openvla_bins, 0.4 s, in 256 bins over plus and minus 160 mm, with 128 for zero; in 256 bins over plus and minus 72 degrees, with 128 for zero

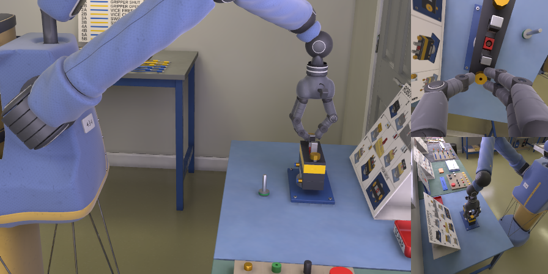R 317 -13 1614, -1 94 34, -100 1 -7, 16, tips 0 -20 175, 15 18 177, -15 19 177. Base. Camera 680, 1 -94 -34

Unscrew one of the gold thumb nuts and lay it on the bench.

128 124 127 128 108 120 1 128 128 128 128 128 128 128 128 128 128 128 128
